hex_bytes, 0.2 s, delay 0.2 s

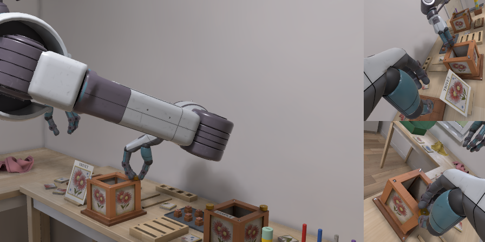R -153 502 1630, -4 100 1, -94 -5 34, 13, tips 20 43 151, 33 75 153, 9 77 153. L -462 381 1822, 17 98 -1, -98 17 7, 36, tips 22 -30 153, 34 -86 155, 9 -86 154. Base. Camera 652, 0 18 98, 100 -2 0

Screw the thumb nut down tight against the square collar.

8008008008057D49E5FFF8118347F17FE7ED8037FA7ED7FC800800800800800800B1A800800800800800800800800800800800800
